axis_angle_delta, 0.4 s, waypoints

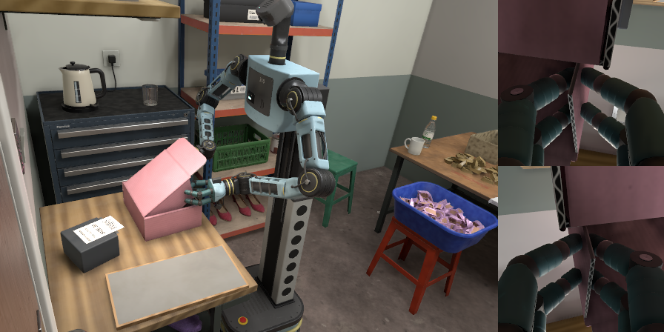R 464 -92 140, 95 29 -8, -29 95 6, 0, tips 19 -5 130, 19 9 131, -19 8 131, -19 -5 130. L 438 146 140, 99 -7 -8, 6 100 -8, 0, tips 19 6 130, 19 -8 131, -19 -8 131, -19 6 129. Base. Camera 769 1182 823, -43 -78 -45, -90 43 9

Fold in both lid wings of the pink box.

right position: 0.0 0.0 0.0; rotation: -0.96 0.16 -0.23 0.2; thumb: 0.0 1.6 -0.8; index: 0.0 -2.5 -1.4; middle: 0.0 -2.4 -1.5; ring: 0.0 1.9 -1.0
left position: -0.2 0.0 0.0; rotation: 0.90 -0.44 -0.01 0.8; gripper: 0.4; thumb: 0.0 0.5 0.1; index: 0.0 -0.5 0.0; middle: 0.0 -0.5 0.0; ring: 0.0 0.5 0.0
base: 0.0 0.0 0.0
